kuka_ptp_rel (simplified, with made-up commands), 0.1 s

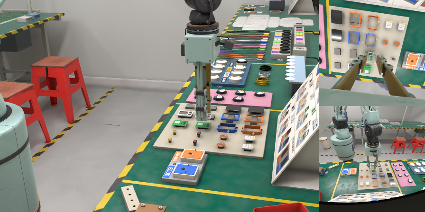R joints 55 37 122 2 20 34, 397 -521 875, 1 0 -100, -100 0 -1, 39. Torso joints 113. Camera -787 -753 1371, 89 28 -37, 28 -96 -4

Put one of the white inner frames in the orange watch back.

PTP_REL {A1 1.83, A2 -0.51, A3 1.46, A4 0.01, A5 -0.96, A6 -1.83}
GRIP(36.7)
